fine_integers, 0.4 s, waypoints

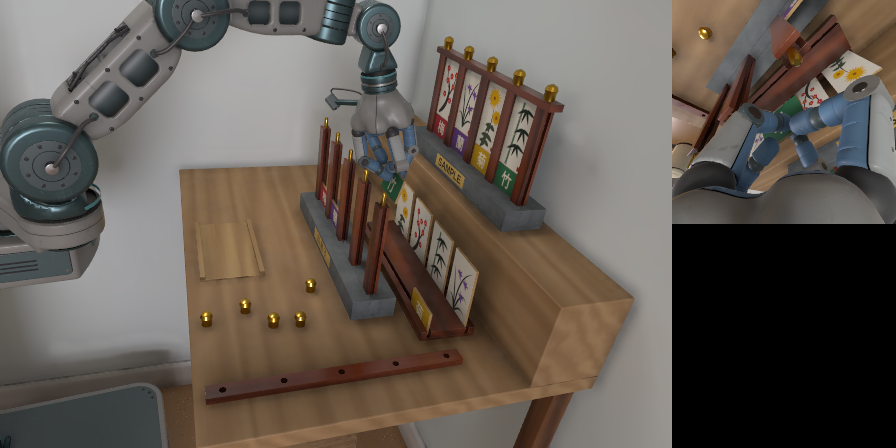R 676 -127 206, 20 -9 -98, 97 -9 21, 0, tips 0 2 150, 21 0 125, 0 19 161, -21 0 125. Base. Camera 250 -878 595, 35 79 -50, 93 -36 9
67576,-12655,20610,21803,19699,1373,0,0,164,15005,2126,0,12488,0,1852,16137,-2093,0,12476,0,0,0

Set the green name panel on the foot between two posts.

61761,-17551,27276,20275,18752,3430,23,0,397,14865,2147,0,12504,0,1114,15855,-2083,0,12492,1,0,-5
